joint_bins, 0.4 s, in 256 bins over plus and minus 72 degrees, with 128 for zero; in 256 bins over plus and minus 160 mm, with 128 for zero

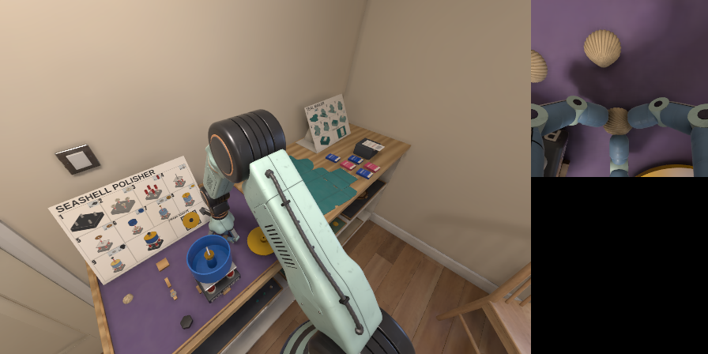R joints 3 39 104 0 32 97, 485 -23 872, -1 0 -100, -17 -99 1, 21, tips 0 -20 132, 15 8 132, -16 9 132. Torso joints 307. Base. Camera 35 154 1570, 58 -50 -64, -65 -76 0

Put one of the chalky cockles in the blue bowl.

124 111 123 123 160 135 11 128 128 128 128 128 128 128 128 128 128 128 128 128
